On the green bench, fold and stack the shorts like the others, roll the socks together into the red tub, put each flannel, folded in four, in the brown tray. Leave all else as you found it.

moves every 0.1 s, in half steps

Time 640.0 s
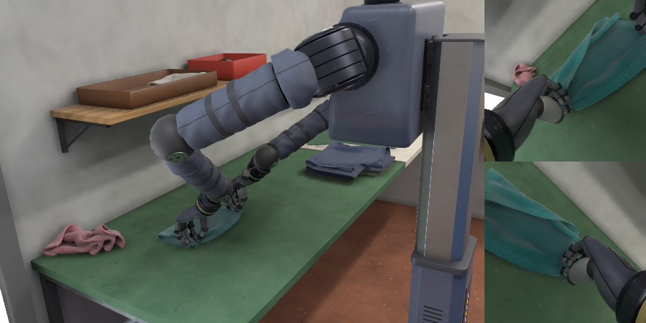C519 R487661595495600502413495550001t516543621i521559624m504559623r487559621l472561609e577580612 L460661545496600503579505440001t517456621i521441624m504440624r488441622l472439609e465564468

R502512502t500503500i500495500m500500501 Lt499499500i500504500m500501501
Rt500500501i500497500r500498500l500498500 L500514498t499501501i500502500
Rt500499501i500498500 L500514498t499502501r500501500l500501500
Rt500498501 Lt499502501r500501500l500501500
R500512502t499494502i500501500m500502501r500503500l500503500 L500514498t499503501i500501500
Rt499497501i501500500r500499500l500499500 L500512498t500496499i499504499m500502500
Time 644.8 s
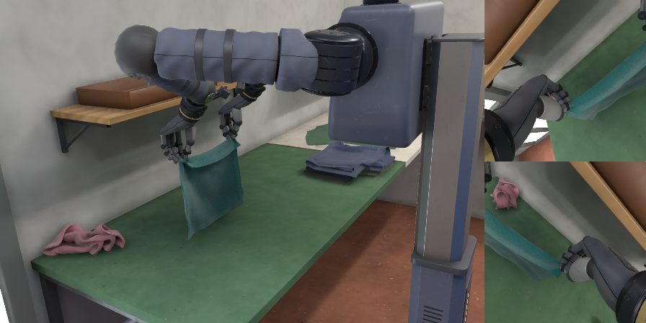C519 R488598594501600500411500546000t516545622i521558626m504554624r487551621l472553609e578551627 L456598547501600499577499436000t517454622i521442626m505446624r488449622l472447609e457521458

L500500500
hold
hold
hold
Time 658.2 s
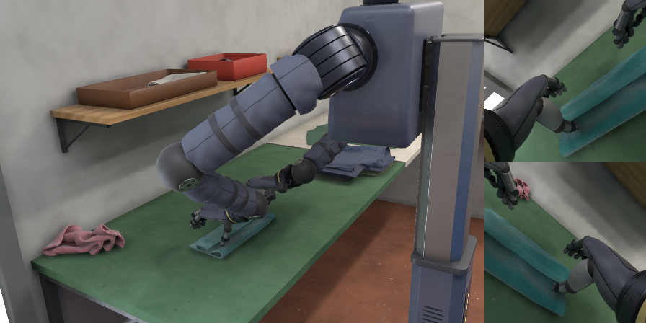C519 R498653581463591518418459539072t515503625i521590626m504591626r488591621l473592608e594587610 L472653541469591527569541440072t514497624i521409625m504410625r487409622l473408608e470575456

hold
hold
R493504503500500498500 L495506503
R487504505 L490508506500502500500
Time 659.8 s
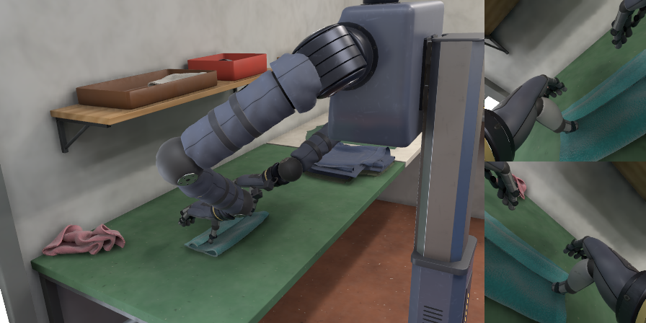C519 R489653587464591518417460539072t515503625i521590626m504591626r488591621l473592608e588586609 L463654547470591527568541439072t515497624i521409625m504410625r487409622l473408608e469573459

R483496511e488488510 L484496509
R483496511 L484496509
R484496509 L483496511e490484508
R486494509 L485494511
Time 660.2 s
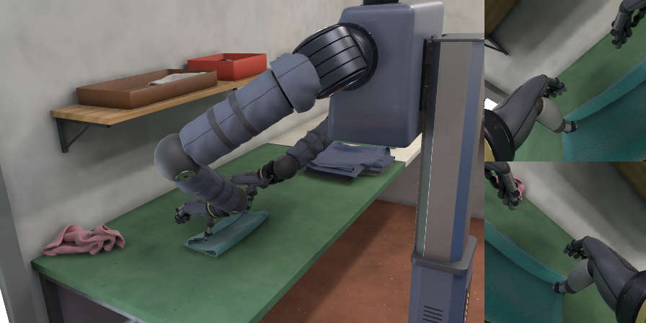C519 R485652589464591518417460539072t515503625i521590626m504591626r488591621l473592608e586585610 L459652549470591527568541439072t515497624i521409625m504410625r487409622l473408608e468572460

R485494511 L485494511
R485496511 L484496509
R484494509 L483494511
R486494509 L486494509
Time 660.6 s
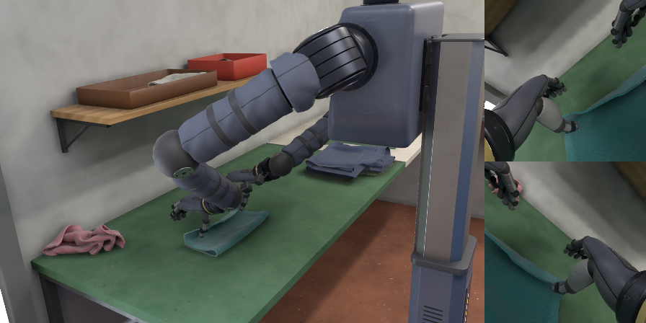C519 R482650591464591518417460539072t515503625i521590626m504591626r488591621l473592608e584584610 L456650551470591527568541439072t515497624i521409625m504410625r487409622l473408608e467570461

R490496506 L492496506
hold
hold
hold
hold
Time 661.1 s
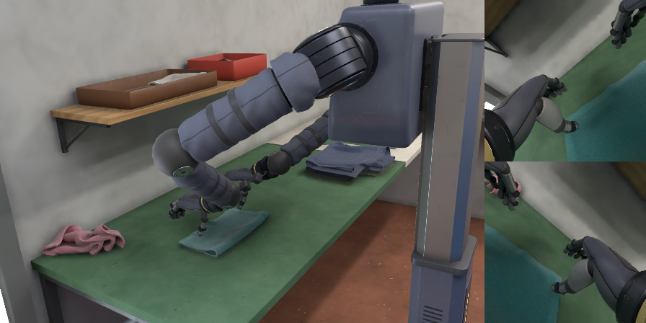C519 R481650592464591518417460539072t515503625i521590626m504591626r488591621l473592608e583584611 L455650552470591527568541439072t515497624i521409625m504410625r487409622l473408608e467570462

R502482498497494493500t500502500i500499500m500498500r500498500l500499500 L499484496495506495500r500502500l500501500
R504462499495488487500t500507500i500497500r500496500l500497501 L496464489488510489500t501493500i500504500m500502500r500504500l500503501
R505454497493486484500t500502500i500498500m500497500e493444539 L495452487487512487500t500497500i500503500m500503500r500503500e466428480
R506460493492486482500t500508500i500496500r500496500l499499500 L498456483487514487500t501492500i500504500r500504500l500503501
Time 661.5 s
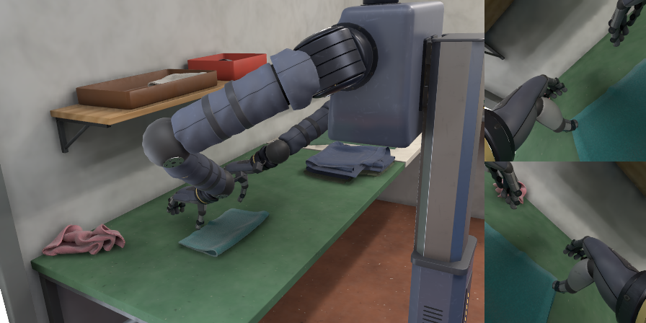C519 R482643591470594513412467535066t516507625i521588626m504589626r488588621l473588610e583577616 L455644550477595523567532433066t515493624i521412625m504411625r487412622l473410609e463562459

R506464493493484484500t501521498i500488500m500493499 L497462479488518489500t501478498i499512500m500507499
R506474491495480487500t499503500i500496500m500495500r500497500l499499499 L495468474488520491500t500498500i500501500m500501500r500504500l500503500
R508480490499476487500t500506499i500496499m500495499l499501499 L493472468489524493500t500491499i500507500m500505500
R509480488500472490500t499492500i500502499m500498500r500497500l500496500 L492472461491528494500t499508501i500499500r500503500l500503500
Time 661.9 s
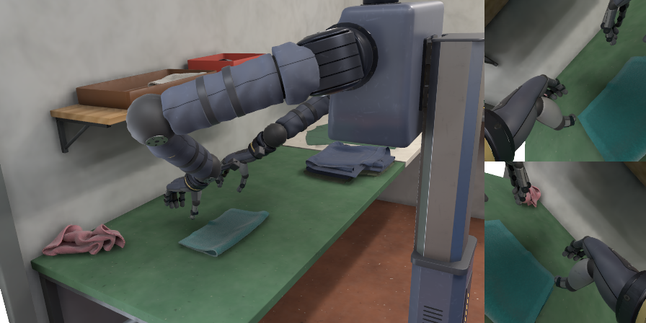C519 R484637589479598506405478522051t515516624i521581626m504583625r488585621l473583611e582568621 L454636544486598517558522421052t515483624i521417626m504415625r487416622l473414609e459550452

R511482486500470492500l499502498 L490474453491530494500t500505500m500503500
R510484482498468491500t500497500i500499500m499498500r500496500l499501498 L487474446493532496500t500505500i500501500m500503500r500503500l500503500e493428457
R511488480498466489500t500499500 L483478441493534496500i500501500m500502500e497426460
R510488482500466490500t500502500i500497500m500497500r500497500l500502499e489464512 L481480436491534496500t500498500i500503500m500503500r500503500l500503500e500426463
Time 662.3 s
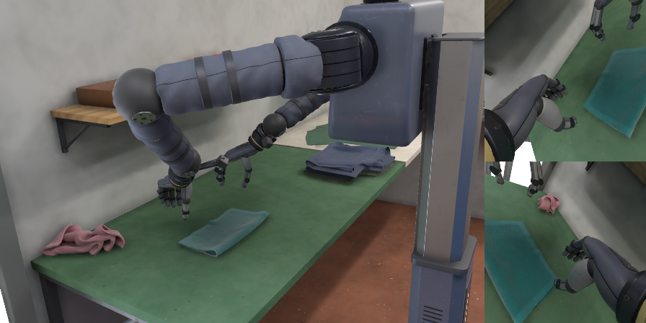C519 R487633585485599501401485499052t515513624i521580625m504581625r488581621l472582609e581559625 L452630533492599514538516409053t515487624i521420626m504419625r487419622l473417609e457537443

R508492481500466490500t500507500i500497500m500499500r500498500l500499500e472444514 L479484436489534493500t500493500i500503500
R507494479498466489500t500503500m500497500r500497500l500497500 L481486440491532494500t500497500m500503500r500503500l500502500
R503494486500474492500t500508499i500496500m500498500r500498500 L479490454493526496500t500492499i500504499
R504500491499482494500t500499500i500499500 L484496470496518499500t500501500i500501500m500501500l500501500
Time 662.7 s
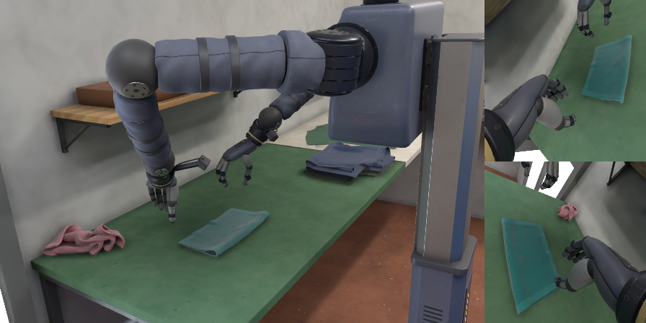C519 R488631581491600499403491476044t515518624i521577625m504578625r488578621l472580609e575549627 L448627520498600509517509402044t515482624i521423625m504422625r487421622l473419609e458525438

R502502492501484496500 L488496479496514499500
R502502492500486498500 L491498477496512499500e503476495
R502502490501482496500m500499500r500499500 L488496471494516499500t500501500m500501500r500501500l500501500e506486483
R503502488501476494500 L482496459494520499500e508496465
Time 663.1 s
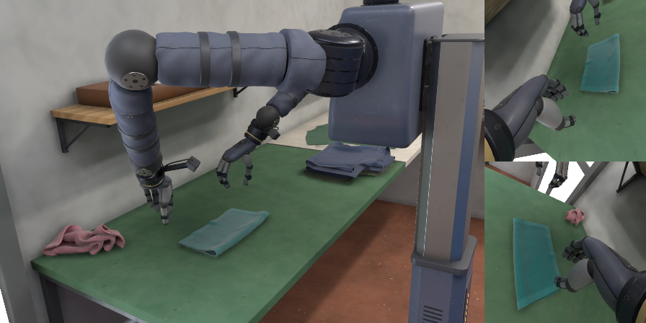C519 R489631580494600498407494465045t515517624i521577625m504577625r488578622l472580609e571544627 L446625515500600506506506400045t515483624i521423626m504423625r487422622l473420609e459522436

R499500485501472496500t500502500m500500501r500499500l500499500 L476496454494522501500t500497500i500502500r500501500l500501500e508502463
R500502484501472496500t500508499i500497500m500499500e445434481 L476498454496522501500t500499500i500501500l500501500e511504461
R502506484501476496500t500503500i500499500r500499500 L480500461496520501500t500497500i500502500m500501500r500501500l500501500e509510469
R500502492503482497500t500508499i500495500m500497499l500499500 L484496472498514500500t500501500i500501500
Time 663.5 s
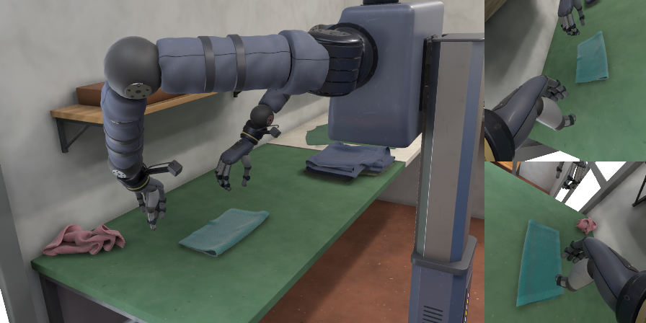C519 R489632576497600498415497447039t515522624i521575625m504576625r488577622l472579609e559531623 L441624505500600503490503401043t515482624i521424626m504424625r488423622l473421609e461525428

R497500497504488499500t500496500i500500501m500499500e477470485 L488498479498512500500
R499502496502488498500t500497500r500499500l500499500e529534517 L488502479498510500500t500499500i500501500r500501500l500501500e505504485
R504504493501482496500t500495501i500502500 L485500476498514502500t500499500i501500500e506512481
R504502491501480496500 L483500474496514501500i501500500e507516479
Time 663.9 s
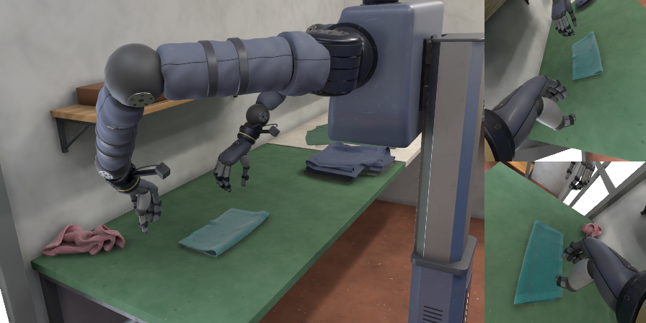C519 R489631575499600500421500438041t515519624i521575626m504575625r488576622l472578609e559533623 L438624500500600501481501402041t515481624i521425626m504424625r488424622l473422609e462527424

R500500492500486498500 L488500481498510500500i500499500
L494504490t500501500
L498504498500500500500
hold
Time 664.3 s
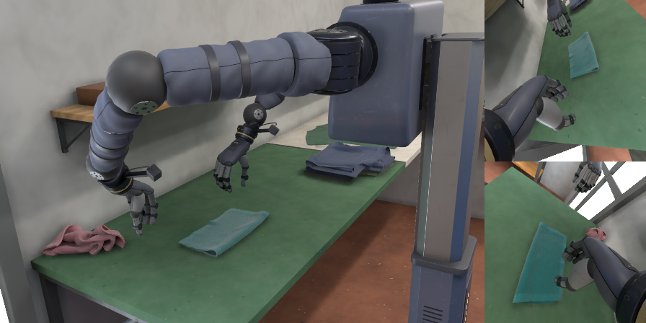C519 R489631574500600501425500433042t515518624i521575625m504575625r488576622l472578609e560536623 L437624498500600500477500403042t515482624i521425626m504424625r488424622l473422609e462529423

hold
hold
hold
R491502484500498500500
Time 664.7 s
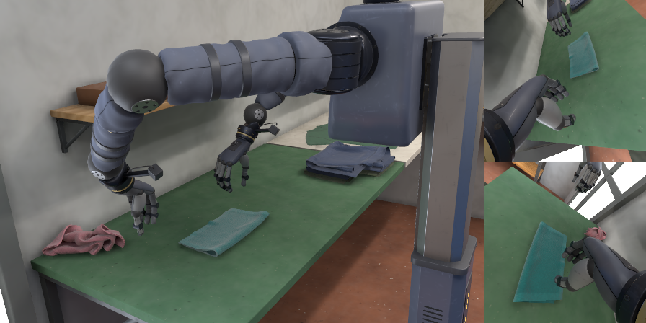C519 R489631575500600500425500433042t515518624i521575625m504575625r488576622l472578609e560536623 L437624498500600500477500403042t515482624i521425626m504424625r488424622l473422609e462529423

R482504469500494500500i500499500
R476506462500492498500
R476506460500492498500
R475508457502490500500
